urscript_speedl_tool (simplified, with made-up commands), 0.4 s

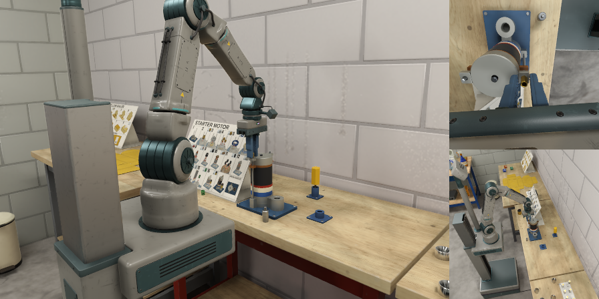R 87 292 1191, 0 100 0, -66 0 -75, 17. Base. Camera 500, -1 22 97, 100 3 0

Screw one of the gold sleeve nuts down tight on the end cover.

speedl(in_tool([-0.001, 0.000, -0.001, -0.01, 0.01, -1.73]), a=5)
rq_move(215)
set_base([0.000, 0.000, 0.000])
